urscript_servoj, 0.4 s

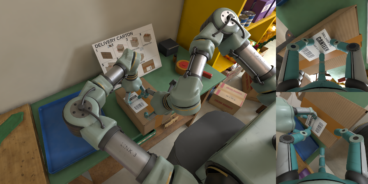R joints 118 -5 -97 122 -134 106 93, 392 91 196, 58 2 -81, -81 -2 -58, 72, tips 0 -43 146, 39 23 147, -38 22 146. L joints 101 25 -98 92 -113 104 34, 519 107 129, 0 0 -100, 100 1 0, 50, tips 0 33 146, 28 -16 146, -28 -17 146. Torso joints 271. Base. Camera 125 335 733, 52 -35 -78, -57 -82 -2
servoj([2.0627, -0.0840, -1.6976, 2.1209, -2.3414, 1.8433, 1.6151]) # right
rq_move(127) # right
set_thumb([0.000, -0.043, 0.146]) # right
set_index([0.039, 0.023, 0.147]) # right
set_middle([-0.038, 0.022, 0.146]) # right
servoj([1.7714, 0.4436, -1.7165, 1.6144, -1.9661, 1.8237, 0.5928]) # left
rq_move(166) # left
set_thumb([0.000, 0.033, 0.146]) # left
set_index([0.028, -0.016, 0.146]) # left
set_middle([-0.028, -0.017, 0.146]) # left
set_torso([0.271])
set_base([0.000, 0.000, 0.0000])

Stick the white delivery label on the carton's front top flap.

servoj([2.0469, 0.3300, -1.6058, 2.3254, -2.1946, 1.7404, 1.3867]) # right
rq_move(130) # right
set_index([0.038, 0.022, 0.147]) # right
set_middle([-0.037, 0.022, 0.146]) # right
servoj([1.7503, 0.4496, -1.7178, 1.6257, -1.9767, 1.8037, 0.6102]) # left
rq_move(161) # left
set_thumb([0.000, 0.033, 0.147]) # left
set_index([0.028, -0.021, 0.148]) # left
set_middle([-0.029, -0.017, 0.147]) # left
